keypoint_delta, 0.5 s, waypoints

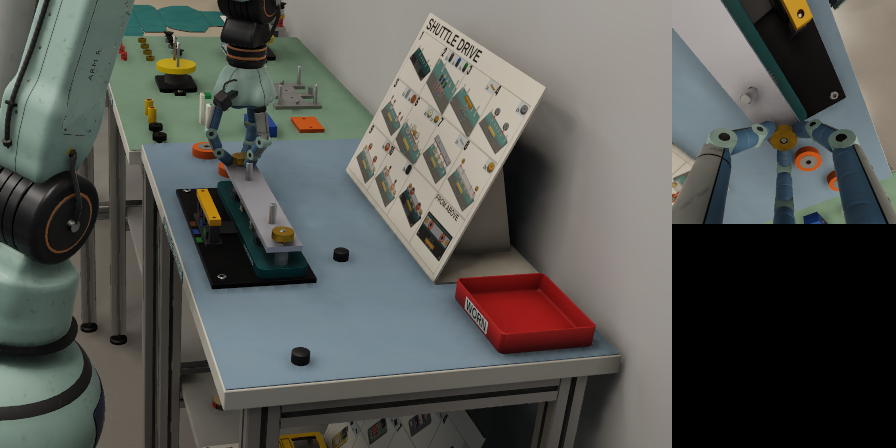R -104 570 1526, -1 100 -1, -69 0 72, 23, tips 0 -19 146, 16 10 146, -17 10 147. Base. Camera 639, 3 40 91, 100 -8 0

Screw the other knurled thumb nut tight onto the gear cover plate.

R500500499461499504539500495t500516492i481489489m520487488 B500500500
